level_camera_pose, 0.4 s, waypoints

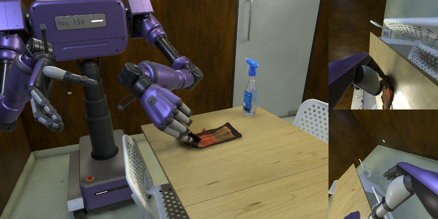R -336 295 811, 87 39 -30, -44 37 -82, 168, tips 26 -19 216, 37 182 218, 7 183 219, -22 184 213, -49 181 180. L 66 485 845, 69 71 13, -20 2 98, 0, tips 27 -67 216, 29 -97 218, 11 -78 113, -18 -75 100, -38 -72 91. Camera 1272, -2 40 92, 100 6 0
R416574453587539470456537418168t500500500i500500500m500500500r500500500l500500500 L516621461569571513480502598000t500500500i500500500m500500500r500500500l500500500

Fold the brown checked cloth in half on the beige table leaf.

R416574453587539470455537418168 L516621461569571513480502598017t499516502i498484502m500502516r500504512l500502510
